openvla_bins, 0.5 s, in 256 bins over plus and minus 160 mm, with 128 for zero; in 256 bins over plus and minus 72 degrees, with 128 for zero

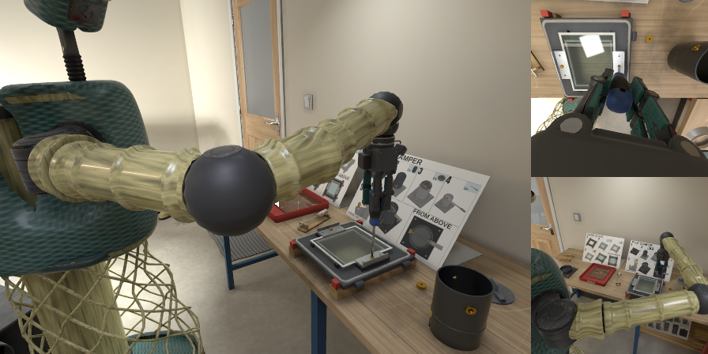R 288 61 777, 6 94 33, 15 32 -94, 31. Base. Camera 568, -6 -94 -33

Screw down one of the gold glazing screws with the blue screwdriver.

128 128 128 134 222 162 50 128 128 128
